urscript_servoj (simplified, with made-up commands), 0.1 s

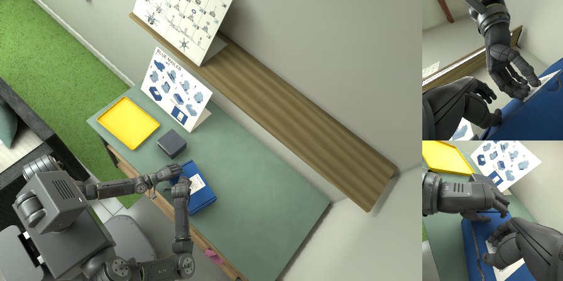R joints 38 26 -63 94 34 -62 27, 484 -28 93, -12 -2 -99, 83 55 -11, 21, tips 13 23 104, 18 56 105, 4 56 106, -10 56 102, -23 57 92. L joints -4 3 -25 83 37 17 -36, 521 32 100, 80 -21 -56, -54 15 -83, 23, tips 15 -27 100, 18 -62 105, 4 -63 105, -10 -63 102, -23 -64 92. Torso joints 852. Base. Camera 213 -323 1505, 36 25 -90, 76 -64 12
right: servoj([0.6551, 0.4481, -1.1007, 1.6460, 0.5908, -1.0892, 0.4656])
right: rq_move(190)
right: set_thumb([0.013, 0.023, 0.104])
right: set_index([0.018, 0.056, 0.105])
right: set_middle([0.004, 0.056, 0.106])
right: set_ring([-0.010, 0.056, 0.102])
right: set_little([-0.023, 0.057, 0.092])
left: servoj([-0.0611, 0.0473, -0.4349, 1.4498, 0.6497, 0.3010, -0.6221])
left: rq_move(184)
left: set_thumb([0.015, -0.027, 0.100])
left: set_index([0.018, -0.062, 0.105])
left: set_middle([0.004, -0.063, 0.105])
left: set_ring([-0.010, -0.063, 0.102])
left: set_little([-0.023, -0.064, 0.092])
set_torso([0.852])
set_base([0.000, 0.000, 0.0000])

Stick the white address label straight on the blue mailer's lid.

right: servoj([0.6619, 0.4619, -1.0939, 1.6654, 0.6129, -1.1100, 0.4629])
right: rq_move(145)
right: set_thumb([0.013, 0.014, 0.104])
right: set_index([0.018, 0.065, 0.105])
right: set_middle([0.004, 0.066, 0.106])
right: set_ring([-0.010, 0.065, 0.102])
right: set_little([-0.023, 0.066, 0.092])
left: servoj([-0.0564, 0.0494, -0.4407, 1.4481, 0.6476, 0.3080, -0.6191])
left: rq_move(57)
left: set_thumb([0.016, 0.006, 0.101])
left: set_index([0.018, -0.073, 0.105])
left: set_middle([0.004, -0.074, 0.105])
left: set_ring([-0.010, -0.074, 0.102])
left: set_little([-0.023, -0.075, 0.091])
set_torso([0.851])
